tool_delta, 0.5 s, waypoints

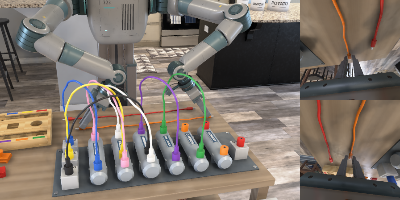R -267 664 1109, -56 82 -12, 21 0 -98, 19. L 268 664 1225, 56 82 11, -20 0 98, 19. Base. Camera 692, 1 44 90, 100 -2 0

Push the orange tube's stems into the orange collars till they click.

R508500510 L507500511500500500500 B500500500
